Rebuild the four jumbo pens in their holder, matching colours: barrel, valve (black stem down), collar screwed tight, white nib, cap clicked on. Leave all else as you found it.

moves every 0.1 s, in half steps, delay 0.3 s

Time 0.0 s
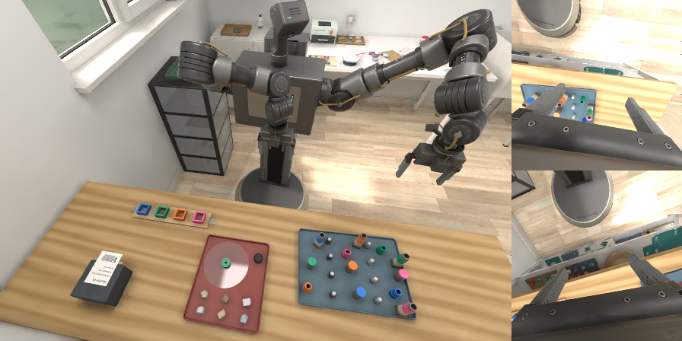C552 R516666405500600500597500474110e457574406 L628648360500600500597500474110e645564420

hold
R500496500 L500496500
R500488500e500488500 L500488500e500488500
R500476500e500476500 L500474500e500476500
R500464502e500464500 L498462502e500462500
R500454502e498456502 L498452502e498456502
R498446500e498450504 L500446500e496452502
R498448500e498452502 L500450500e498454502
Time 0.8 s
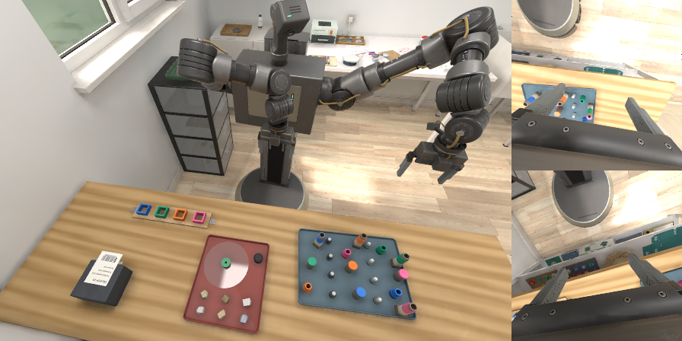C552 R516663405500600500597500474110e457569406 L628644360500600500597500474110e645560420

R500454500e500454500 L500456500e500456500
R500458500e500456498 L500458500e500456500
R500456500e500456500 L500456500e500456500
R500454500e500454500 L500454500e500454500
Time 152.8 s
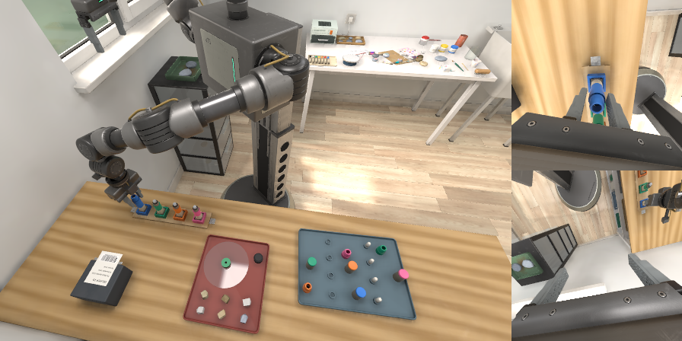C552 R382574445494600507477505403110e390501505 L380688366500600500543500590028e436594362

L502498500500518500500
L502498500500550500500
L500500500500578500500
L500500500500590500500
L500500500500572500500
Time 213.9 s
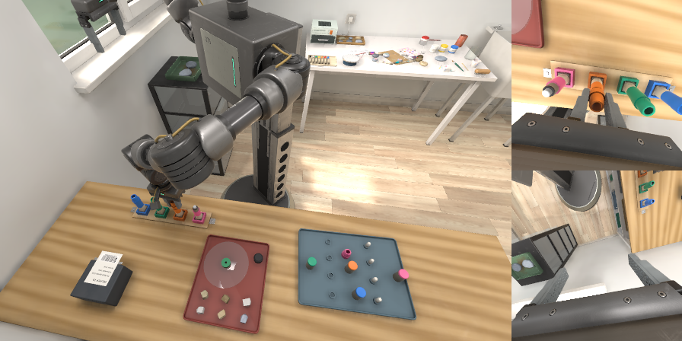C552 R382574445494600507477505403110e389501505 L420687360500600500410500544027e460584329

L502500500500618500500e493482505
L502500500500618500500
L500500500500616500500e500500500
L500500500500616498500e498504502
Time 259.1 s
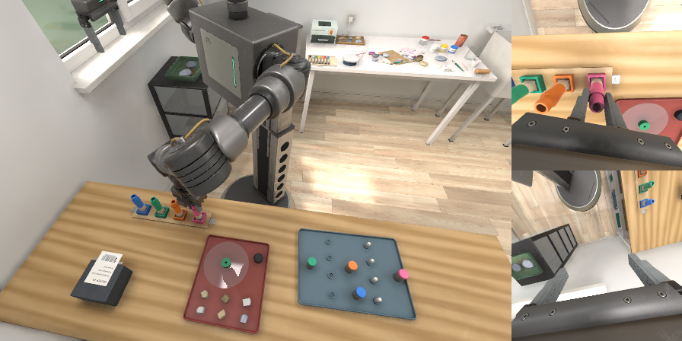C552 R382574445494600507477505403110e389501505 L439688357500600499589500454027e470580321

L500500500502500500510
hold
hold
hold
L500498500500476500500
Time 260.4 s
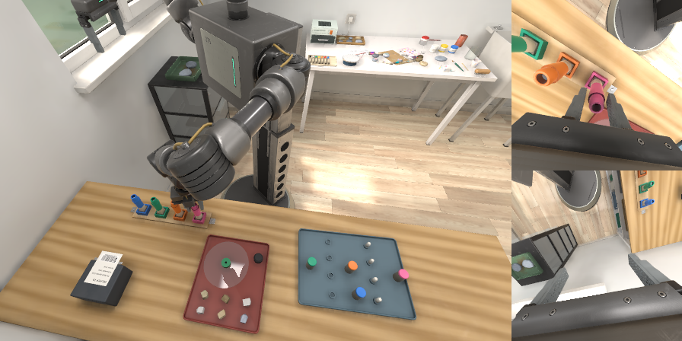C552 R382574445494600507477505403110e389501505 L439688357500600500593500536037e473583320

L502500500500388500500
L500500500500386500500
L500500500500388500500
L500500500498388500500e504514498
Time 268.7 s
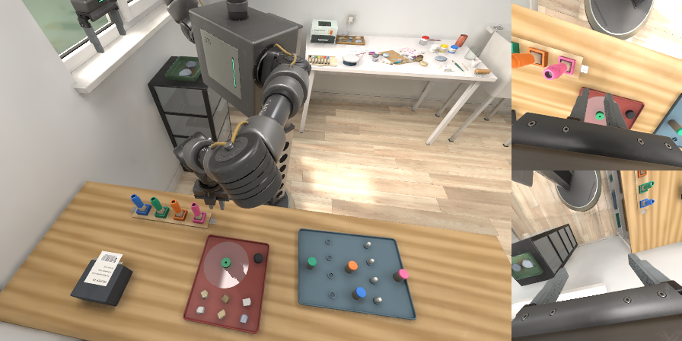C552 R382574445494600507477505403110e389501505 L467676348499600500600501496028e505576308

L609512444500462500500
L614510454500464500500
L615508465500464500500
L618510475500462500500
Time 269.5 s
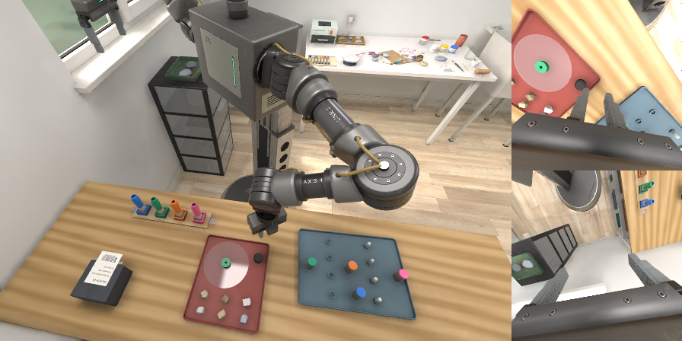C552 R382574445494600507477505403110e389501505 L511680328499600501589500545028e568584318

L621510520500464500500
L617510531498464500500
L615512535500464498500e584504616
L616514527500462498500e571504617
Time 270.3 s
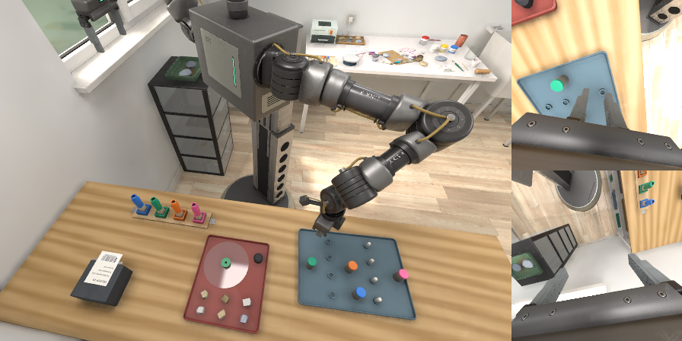C552 R382574445494600506477505403110e389501505 L558685333500600500556500583028e607587360

L617512481498464498500
L607516482498470498500
L586520485500478500500e504512519
L555524490500488500500e501514508
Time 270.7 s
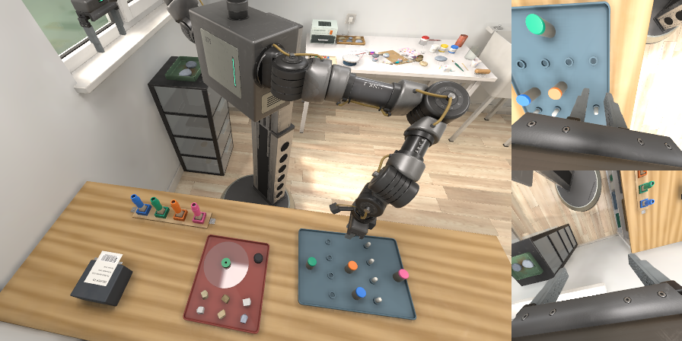C552 R382574445494600506477505403110e389501505 L583687331500600501533500594028e613586374

L529526495
L510520499
L502512498
hold
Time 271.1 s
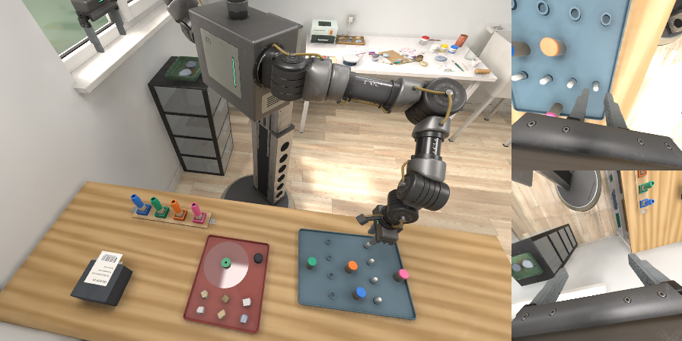C552 R382574445494600506477505403110e389501505 L598691328499600500520500598028e613588376

L498502500
hold
hold
hold
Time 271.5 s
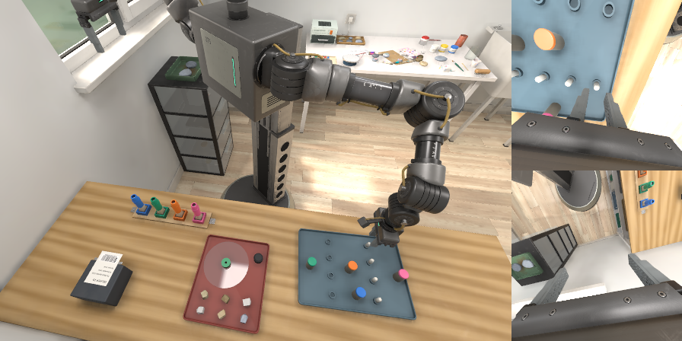C552 R382574445494600507477505403110e389501505 L599694328500600500520500598028e613589376

L500518500e497500490
L500538500e493504475
L500550500e491506471
L498546500e491512473
L500532500e494510483
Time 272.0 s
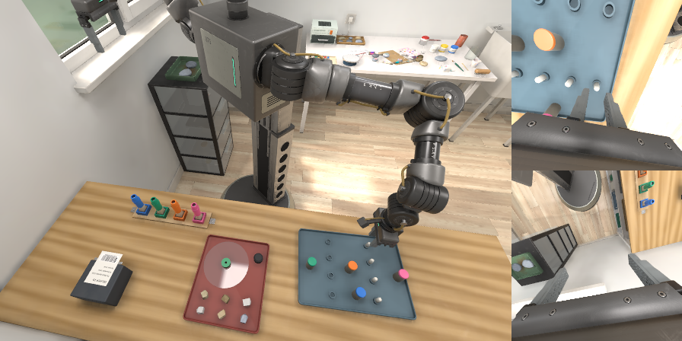C552 R382574445494600506477505403110e389501505 L599696328500600500520500598028e612589374

L500518500e497508494
Le498500496
hold
hold
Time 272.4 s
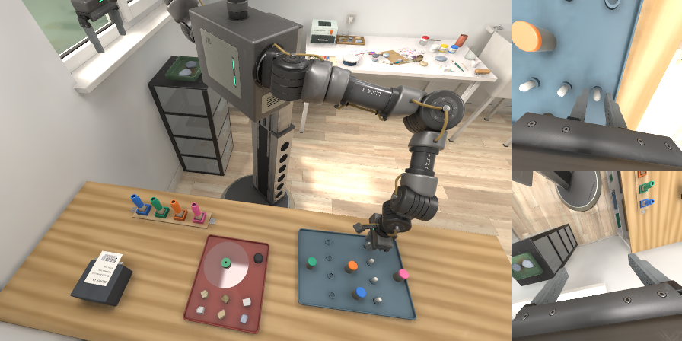C552 R382574445494600507477505403110e389501505 L599704328500600500520500598028e611591370

L498500500500500500479
hold
hold
hold
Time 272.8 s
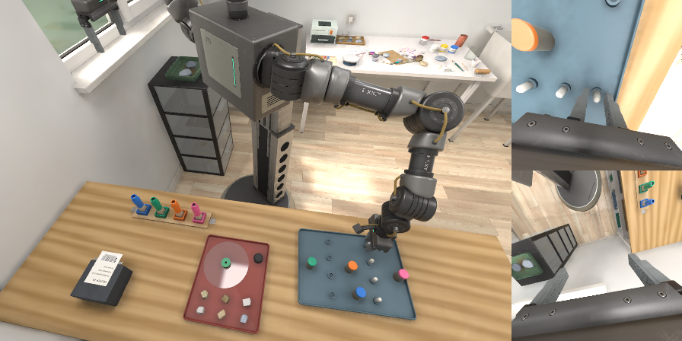C552 R382574445494600507477505403110e389501505 L599705328500600500520500598028e611591369

hold
hold
hold
hold
L500476500
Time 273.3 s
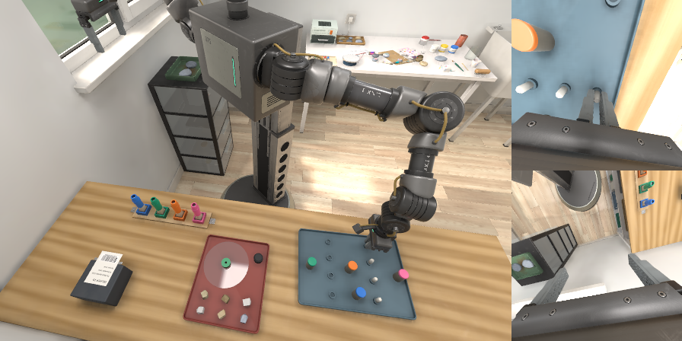C552 R382574445494600507477505403110e389501505 L598705328500600500520500598011e611591369

L500452500
L502424502e510450521
L496412504e511448527
L467422506e506458521
L434446511
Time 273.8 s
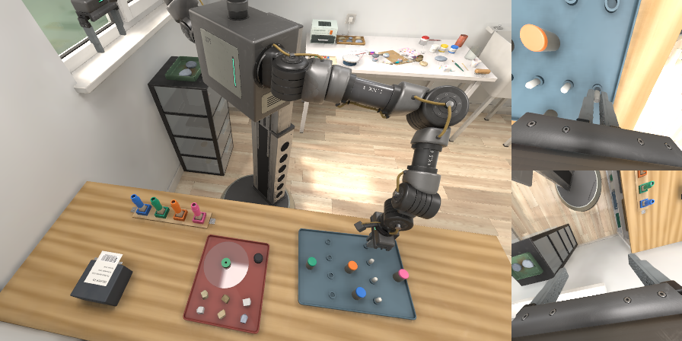C552 R382574445494600507477505403110e389501505 L599696328500600500520500598011e612585371

L404468513
L388484516
L379490517e483512450
L375490516e477516435
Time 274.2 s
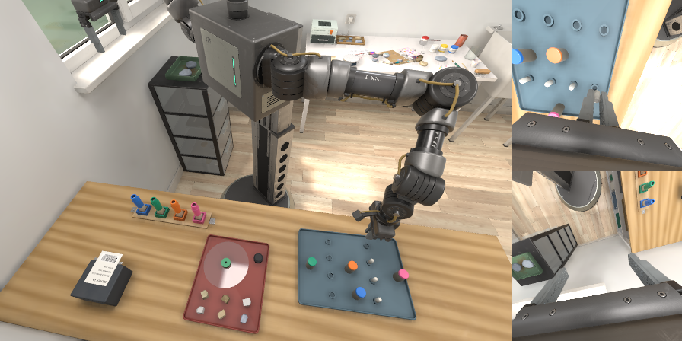C552 R382574445494600506477505403110e389501505 L587684330500600500520500598011e612579373

L378490509e465514418
L377490498e455512398
L381490483e440514391
L380488473e426514385
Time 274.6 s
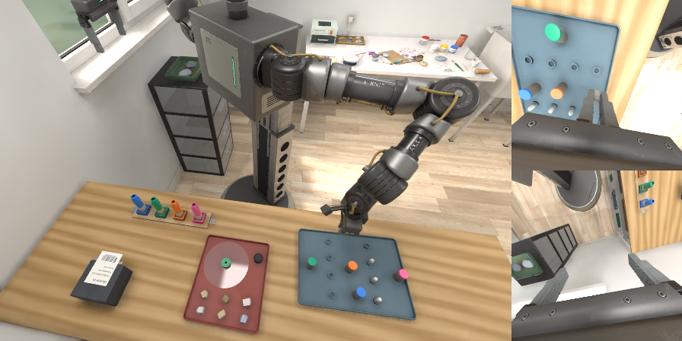C552 R382574445494600506477505403110e389501505 L563682333500600500520500598011e607581360

L383490469
L380490473
L379490482
L378492492
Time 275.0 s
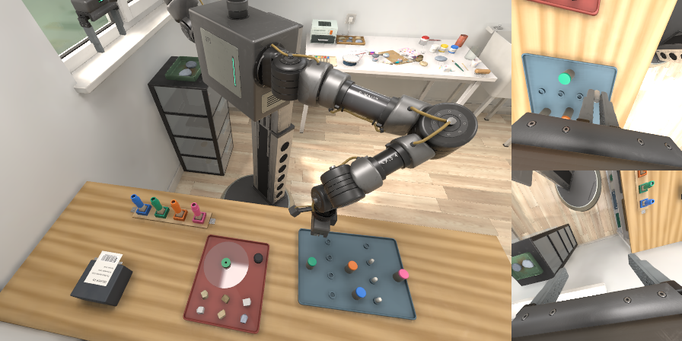C552 R382574445494600507477505403110e389501505 L540680329500600500520500598011e593583338

L377492504
L378492513
L381490521
L382490529e355498446
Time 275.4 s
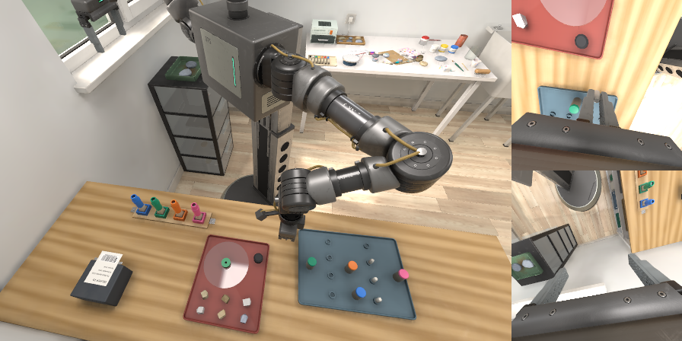C552 R382574445494600507477505403110e389501505 L515678327500600500520500598011e570585319

L385492541e348488455
L388490550e343478466
L391490558
L394490563e342482494
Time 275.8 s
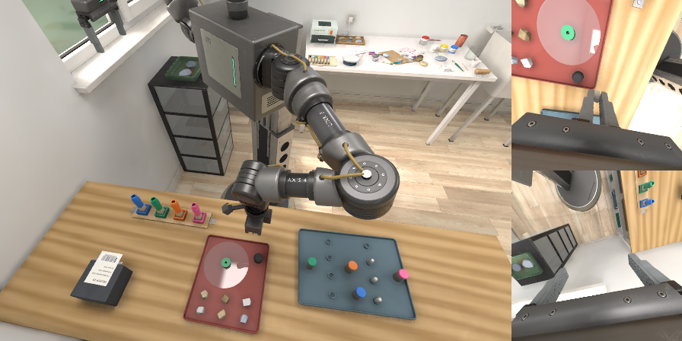C552 R382574445494600507477505403110e389501505 L492677333500600500520500598011e541585308

L396490565e342478508
L395488561e351476520
L390488550e368484528
L387490538e381486535
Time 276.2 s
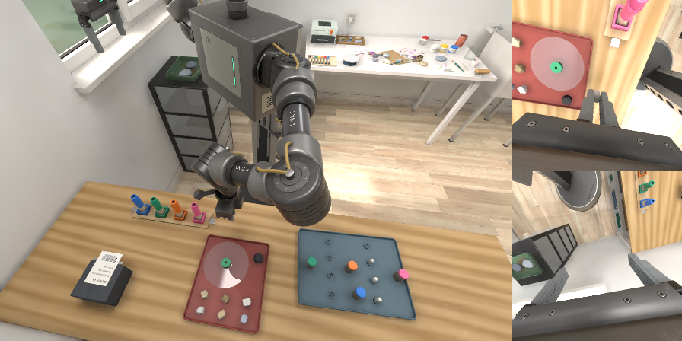C552 R382574445494600507477505403110e389501505 L470675346500600500520500598011e509581307

L382490527e397490535
L379490523e401492543
L379494521
L379492521
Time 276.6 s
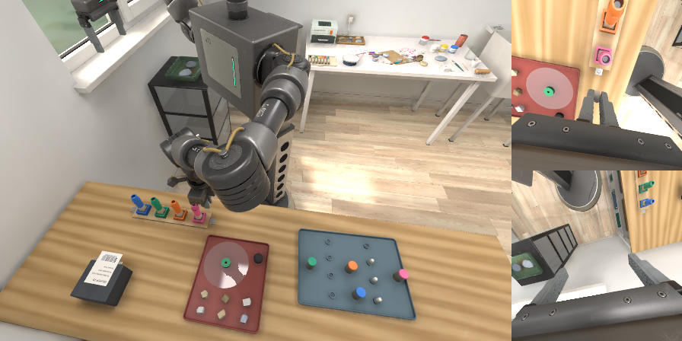C552 R382574445494600507477505403110e389501505 L448673354500600500520500598011e484578314

L379492519
L379492519
L379494519
L379494519
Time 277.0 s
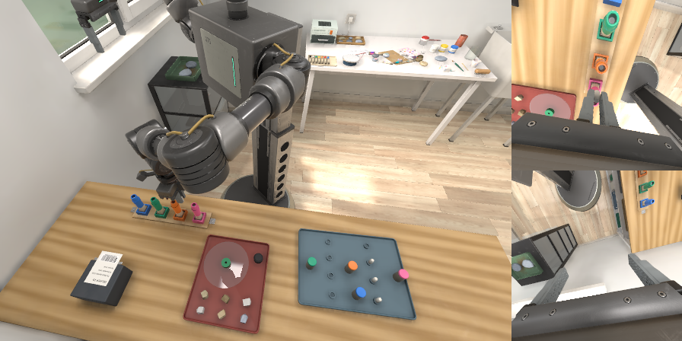C552 R382574445494600507477505403110e389501505 L424671359500600500520500598011e466577324

L379494519
L381494519
L394498516
L410504514
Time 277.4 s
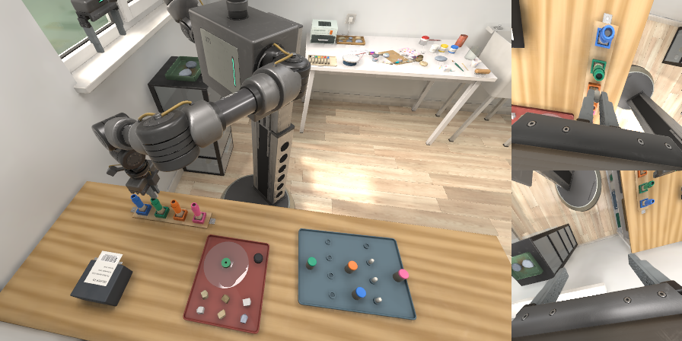C552 R382574445494600507477505403110e389501505 L400670363500600501520499598011e450578339

L441514507
L468522502
L490522497
L498514498
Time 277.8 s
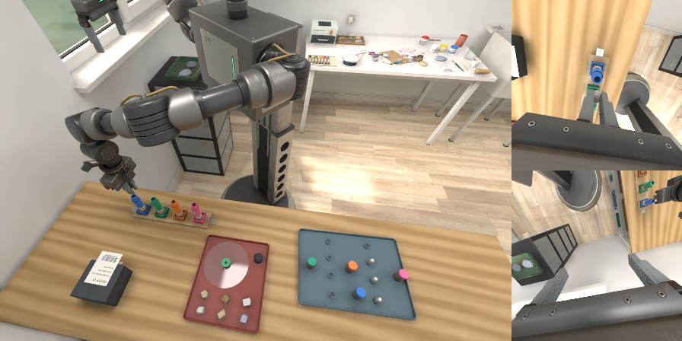C552 R382574445494600506477505403110e389501505 L381671367500600501520499598011e438580356

hold
hold
L500500500
hold
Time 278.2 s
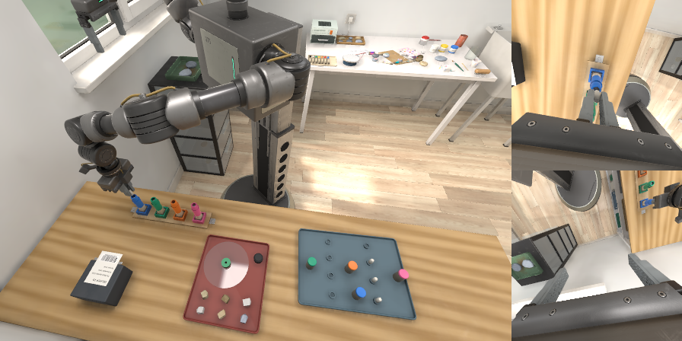C552 R382574445494600507477505403110e389501505 L380674366500600500520500598011e437582358

hold
L500510498
L500520498
L500524500
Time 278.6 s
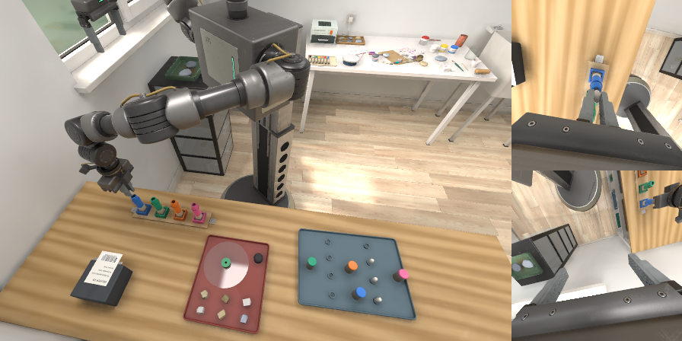C552 R382574445494600506477505403110e389501505 L380674366500600500520500598011e437582358

L500522502
L500516502
L500510500
hold
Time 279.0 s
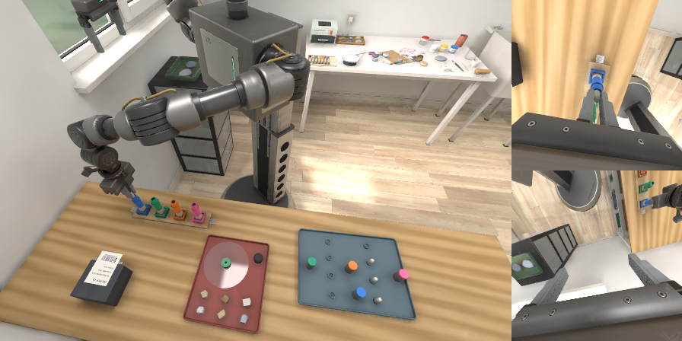C552 R382574445494600507477505403110e389501505 L380678366500600500520500598011e436585359

hold
hold
hold
L500502500500500500517
hold
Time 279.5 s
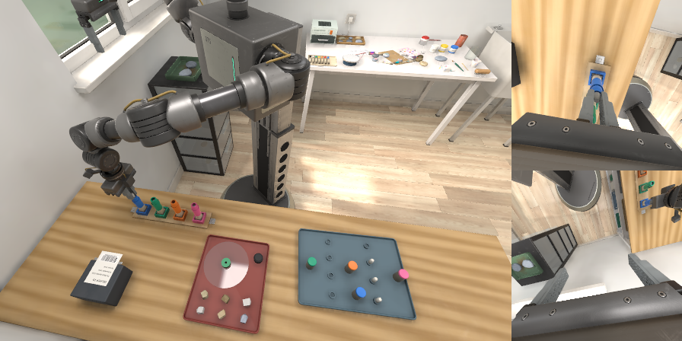C552 R382574445494600506477505403110e389501505 L380679366500600500520500598011e436586359

hold
hold
hold
hold
L500478500
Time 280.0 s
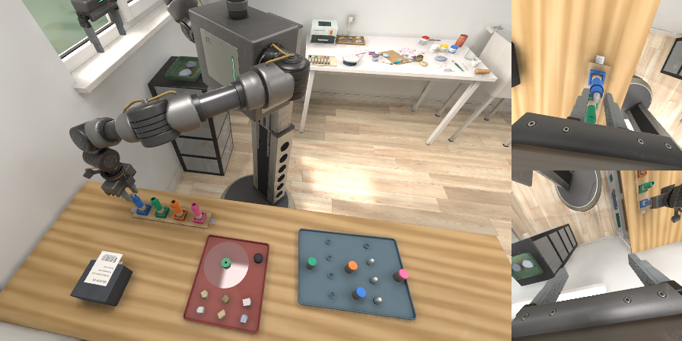C552 R382574445494600507477505403110e389501505 L380679366500600500520500598028e436586359

L502458500
L517444496500498500500
L537450492
L568470481500496500500
L597492477500494500500e567480407
L614506472500492500500e575476406
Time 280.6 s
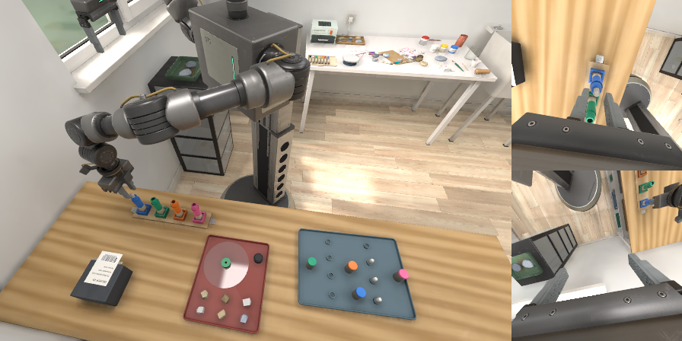C552 R382574445494600506477505403110e389501505 L382672366500600500519500598028e439580354

L616510473502492498500e573478420
L616512475502492498500
L618512475500492498500
L618510475500494500500
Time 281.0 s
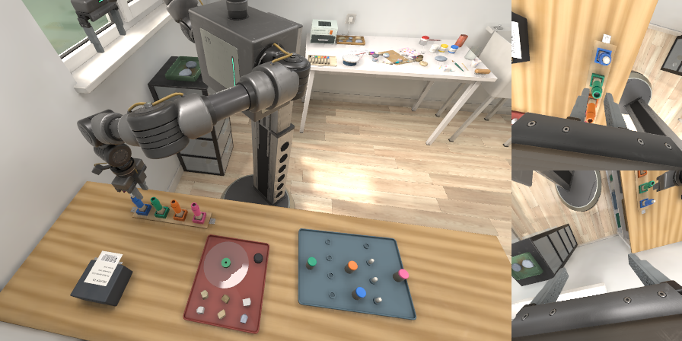C552 R382574445494600507477505403110e389501505 L400670361499600499515501599028e453575336

L616512473500494498500
L616512473500492498500
L614512474500492498500
L616512475500494500500
